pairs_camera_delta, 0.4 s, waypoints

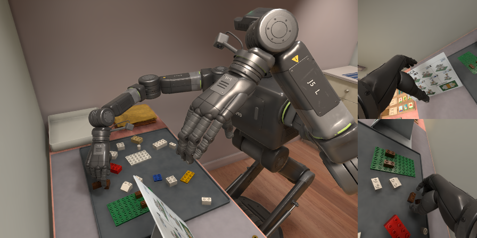R -266 217 861, -3 87 48, 5 48 -87, 29, tips 15 16 124, 15 77 125, 6 44 75, -10 40 66, -21 39 59. L 55 44 460, -3 87 48, 84 -24 48, 96, tips 15 12 123, 21 -106 124, 4 -106 125, -13 -107 122, -28 -104 102. Base. Camera 656, 2 -88 -48

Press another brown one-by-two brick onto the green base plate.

R: position x=+0 y=+15 z=+8 grip=-9 thumb thumb_x=+0 thumb_y=+6 thumb_z=+0 index index_x=+0 index_y=-7 index_z=+0 middle middle_x=+0 middle_y=+0 middle_z=+0 ring ring_x=+0 ring_y=+0 ring_z=+0 little little_x=+0 little_y=+0 little_z=+0 | L: position x=+0 y=+0 z=+0 | base forward=+0 left=+0 turn_left=+0.0
